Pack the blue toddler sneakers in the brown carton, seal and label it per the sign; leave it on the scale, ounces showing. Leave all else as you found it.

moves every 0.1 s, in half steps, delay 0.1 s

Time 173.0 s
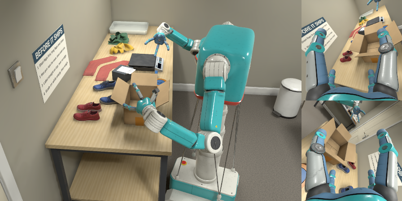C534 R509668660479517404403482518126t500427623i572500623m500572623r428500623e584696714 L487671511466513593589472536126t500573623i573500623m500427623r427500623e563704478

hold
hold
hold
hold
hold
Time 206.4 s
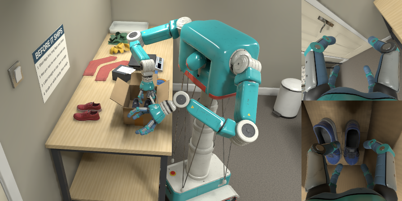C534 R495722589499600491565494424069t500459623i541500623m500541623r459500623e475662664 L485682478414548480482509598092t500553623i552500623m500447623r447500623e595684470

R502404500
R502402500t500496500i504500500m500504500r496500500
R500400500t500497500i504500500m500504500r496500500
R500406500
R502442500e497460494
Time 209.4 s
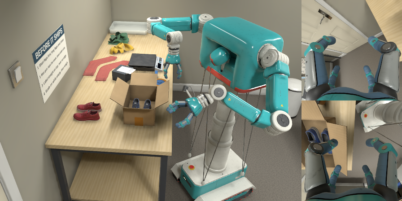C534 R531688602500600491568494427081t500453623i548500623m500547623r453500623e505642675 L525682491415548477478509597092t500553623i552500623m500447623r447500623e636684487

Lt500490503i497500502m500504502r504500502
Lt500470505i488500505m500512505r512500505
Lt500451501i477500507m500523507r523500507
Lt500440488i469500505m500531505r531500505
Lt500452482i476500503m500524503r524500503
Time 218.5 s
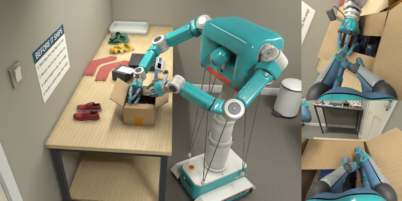C534 R476716576486525404426562527000t500521612i518500631m500523630r482500631e516678688 L501697573441555559569498572000t500479612i518500631m500476630r476500632e596686512

Rm500493499 L604480543487506519500
Rt500502498 L606482545487508519500
Rm500492498 L604482543485508519500
Rt500502498 L598488541487506517500
Rm500492498 L576510534491506512500
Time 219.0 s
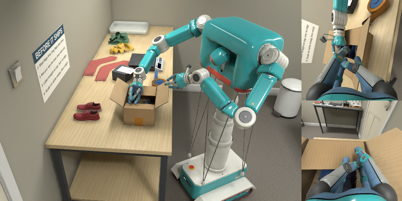C534 R476716576486525404426562527000t500520612i518500631m500523630r483500631e516679688 L529692584435552555572519567000t500479612i518500631m500476630r482500631e610694507

Rt500502498m500498499 L549536525493504510500
Rm500500499 L519568515
Rt500501498r498500500 L494586506e538524508
Rt500502498m500499499 L474566503502500498500
Rt500501499m500498500 L462528504504498496500
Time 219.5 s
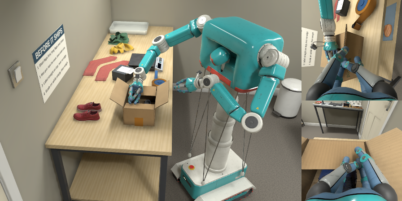C534 R476716576486525404426562526000t500520612i518500631m500523629r483500630e516679688 L539705590432550554572528564000t500479612i518500631m500476630r482500631e621703510

Rt500502498m500497500 L452494506504496492500
Rt500501499m500496500r499500500 L448474505505492490500
L446466505509490487500
Rm500496499 L446466505511488485500m500504499
Rm500495499 L442470507511486481500
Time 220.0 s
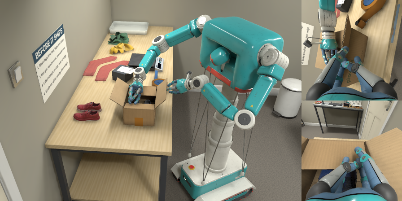C534 R476716576486525404426562526000t500520612i518500631m500523630r483500630e516679688 L526705591434553553570519569000t500480612i518500631m500477630r482500631e611701515

Rr501500500 L440478507513484479500m500504499
Rm500494499r501500500 L438488507515482477500t500498498m500504500
L438498507517480475500t500497497m500504500
Rm500493498r499500501 L440508507521476473500t500495495m500505500
Rm500491498 L448514505523472471500t500498497e470490540
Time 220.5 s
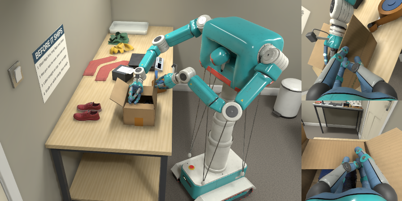C534 R476716577486525404426562526000t500520612i518500631m500522630r483500630e516679688 L510701593437559551559495580000t500480613i518500631m500478630r482500631e597696525

Rm500492498 L468512504515480481500t500497497
Rt500501499m500499499r501500499 Lt500498497m500505499
Rt500502498m500501499r502500499 Lt500497497m500505498
Rt500501499r497500500 Lm500505498
Rt500501498m500499500r496500501 L500500500500502500500t500496496m500505499
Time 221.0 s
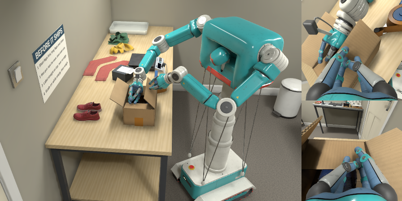C534 R476716576486525404426562526000t500520612i518500631m500522629r486500630e516679688 L503703593439562549546478586000t500482613i518500631m500479630r482500631e593695530

R500496502t500501499 Lt500497497m500506499
R496474504m500498500 Lt500498497
R490444507 L500500502t500497496m500508498
R485436529 Lt500497497m500509498
R485444559m500499499 L500500502t500497497m500510498
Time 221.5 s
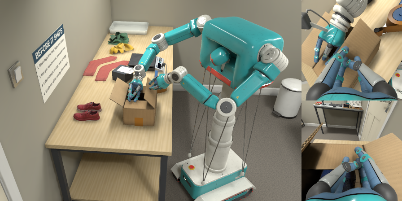C534 R475710577486525404426562526000t500520612i518500631m500523629r482500631e514674690 L503703593439562549546477586000t500482613i518500631m500480630r482500631e593695530

R488458583m500499499 L496504502504496496500t500497496m500510498
R491472597 L490508503510490491500t500497496m500511497
R493482604t500502499 L486512503511486487500m500512497
R493486606t500501500 L484514505511484485500m500509499
R493490604t500501500 L484516505513484483500t500496496m500510498
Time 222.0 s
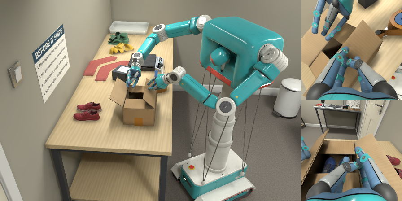C534 R472701600486525404426562527000t500521611i518500631m500523629r482500631e517666710 L501704593439563549538470587000t500484613i518500631m500482630r482500631e592695533

R489492601t500501500 L486518503515484483500t500496495m500514497
R472502584496502500500 L488522501515482483500t500496495m500513495
R451514565494508500500 L490524503513482483500m500511495
R430528544492512502500 L490528503513482483500t500495495
R413536527492516502500 L492530502513484485500m500512496
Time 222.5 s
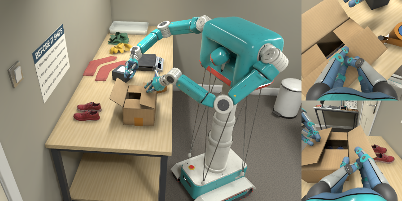C534 R465701624483522404427563527000t500522612i518500631m500524629r482500631e525666722 L497709594441566547518454587000t500486614i518500631m500483630r482500631e591695539

R405542517490518503500 L496524502508490492500t500496496m500509499
R405540515490516503500 Lm500508499
R438528511494512502500 L502508500500500498500t500496495m500510498r497500501
R476510505
Lt500495494
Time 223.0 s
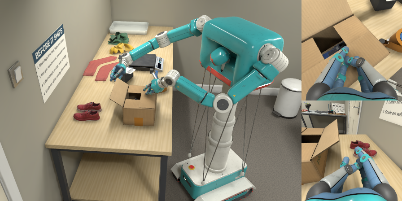C534 R442711629471514405429563531000t500522611i518500631m500524629r482500631e521678706 L496712594442567547507447585000t500488615i518500631m500484630r484500630e591696541

Lm500509497
Lt500494493m500508498
Lm500507498
Lt500494493r497500501
R498500502 Lm500506498r496500501
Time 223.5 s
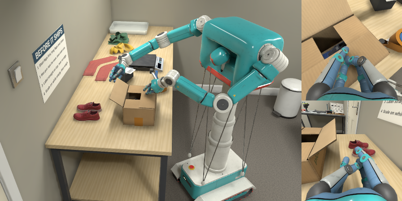C534 R442711630470514406429563532000t500522611i518500631m500524629r482500631e521678706 L496712594442566547507447585000t500490615i518500631m500485630r484500630e591696542

Lt500494493m500505498
Lt500493493r495500500
Lr494500500
Lm500504499
R499498486 Lr493500500
R496500454 Lm500503499r492500500
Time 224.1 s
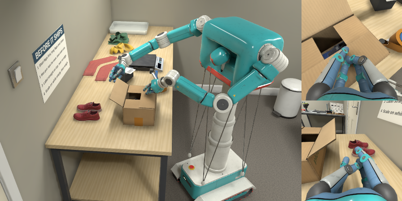C534 R441711630469514406429563532000t500522611i518500631m500524629r482500631e521678706 L496712594442567547507447585000t500491615i518500631m500485630r485500630e591696542

R494502428502500502500 Lt500493493
R496500422 Lm500502499r492500500
R503490438502500502500 Lr494500500
R516470465504500504500e495482514
R531454484506500508500e501474550 Lt500491492m500501500r493500501
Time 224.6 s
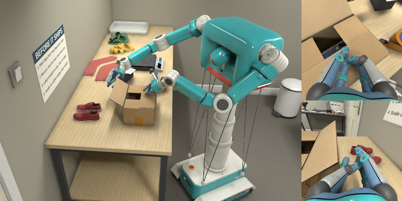C534 R441710612470515406428562533000t500522611i518500631m500524629r482500631e518679696 L496712594442567547507447585000t500492614i518500631m500485630r483500629e591696542

R542448494507500510500e509478560 Lt500492493r495500501
R548452494511500511500t500501500e509474556 Lm500499500
R554456491513498513500m500497499 L502508500r496500502
R560466491517496515500t500501499
R560478491521496517500t500501499 Lm500499499
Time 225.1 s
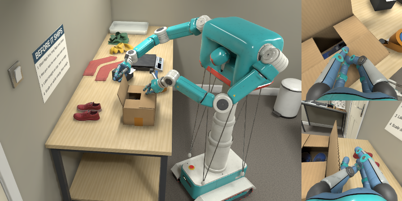C534 R454699611468521408422550538000t500523611i518500631m500525629r482500631e519671710 L496712594442567547507447585000t500491614i518500631m500485630r482500629e591696542

R560486489525494517500 Lt500493494m500498499
R560498489527492517500t500499501 Lm500498499r497500501
R556508491527492519500 Lm500498498r498500501
R552518491527494517500 Lm500497498r496500501
R548528492527496517500 Lt500494495m500497498
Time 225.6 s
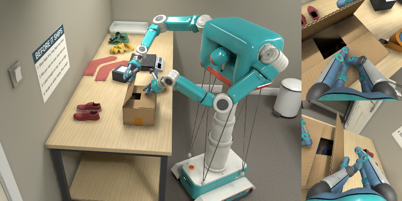C534 R469699608468537413413525542000t500522612i518500631m500524629r483500631e516653715 L496712594442567547507447585000t500489613i518500631m500484630r483500630e591696542

R544538494527500517500 Lm500498497r497500501
R538546494527504515500 Lt500497498m500496499r496500502
R526550495525504511500 Lm500498499
R516536495518502509500 L500496498t500497499m500500501r494500502
R508494498r494500501e490462470 L500474498t500496499m500502501r491500502e500498498
